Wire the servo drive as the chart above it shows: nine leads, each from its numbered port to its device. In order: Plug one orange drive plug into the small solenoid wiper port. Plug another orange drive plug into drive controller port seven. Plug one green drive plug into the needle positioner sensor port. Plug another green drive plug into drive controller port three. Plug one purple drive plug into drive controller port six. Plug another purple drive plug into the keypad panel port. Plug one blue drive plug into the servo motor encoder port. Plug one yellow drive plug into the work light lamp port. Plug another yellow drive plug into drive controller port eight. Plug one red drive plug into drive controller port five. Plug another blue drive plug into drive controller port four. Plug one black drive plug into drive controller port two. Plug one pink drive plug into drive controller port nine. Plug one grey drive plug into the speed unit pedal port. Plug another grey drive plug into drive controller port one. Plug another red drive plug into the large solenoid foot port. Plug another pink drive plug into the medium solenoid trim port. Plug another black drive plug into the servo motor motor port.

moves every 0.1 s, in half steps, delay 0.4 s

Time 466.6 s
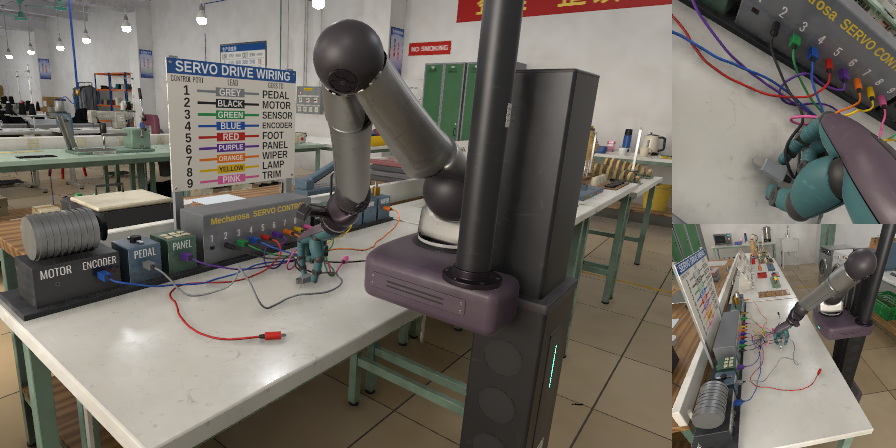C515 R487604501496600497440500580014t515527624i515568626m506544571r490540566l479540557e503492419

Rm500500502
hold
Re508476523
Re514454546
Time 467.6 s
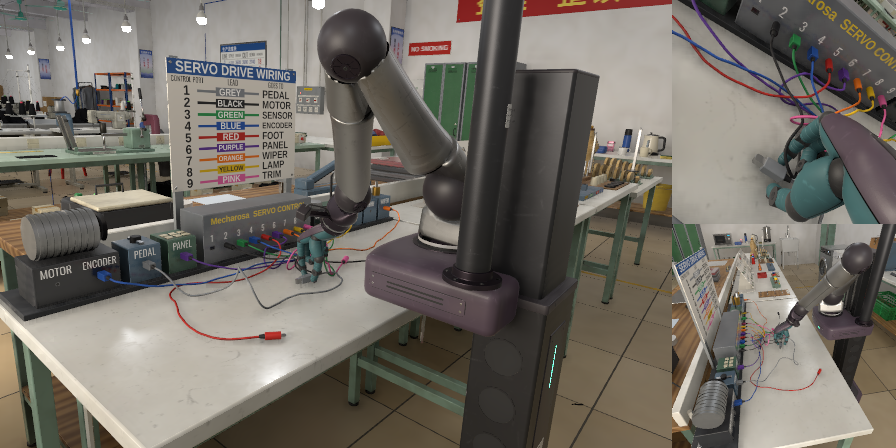C515 R487604501496600497440500580012t515528624i515566625m506544574r490540566l478539560e505485428

Re519466559
Re519470559
Re517472559
Re518474557
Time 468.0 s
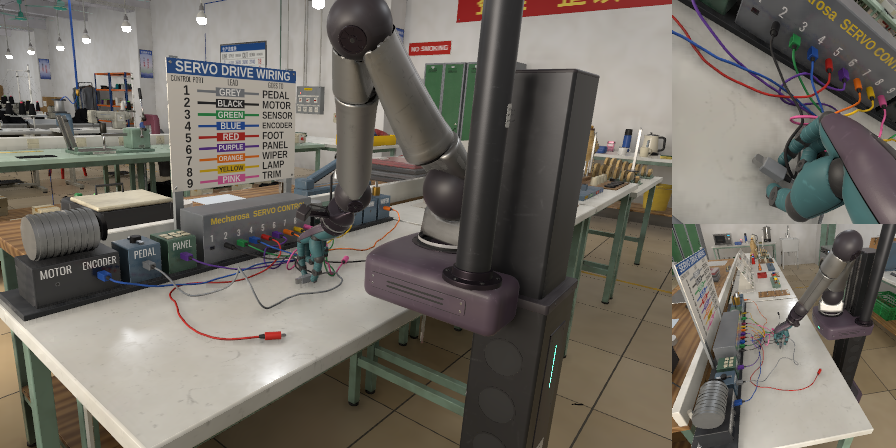C515 R487604501496600497440500580012t515528624i515566625m506544574r490540566l478539560e508479436

Re518478557
Re520480558
Re520480558
R503500499e520484558
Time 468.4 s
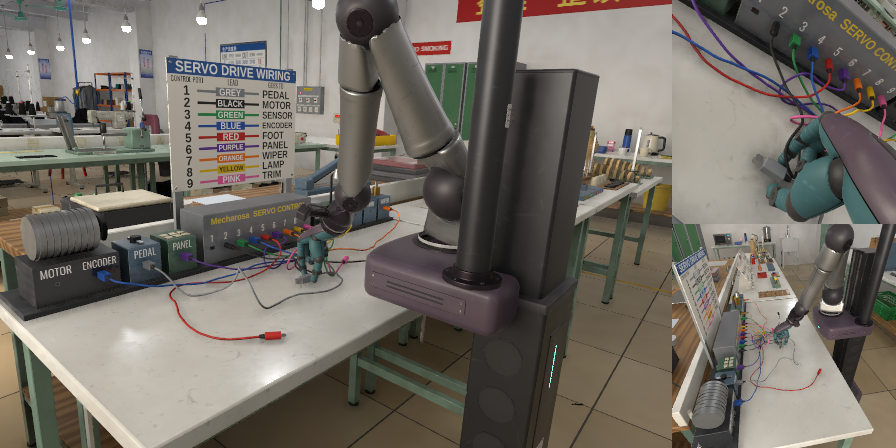C515 R487604501496600497440500580012t515528624i515566625m506544574r490540566l478539560e511472448

Re520486558
Re520488558
R502498501e522488558
Re522490558
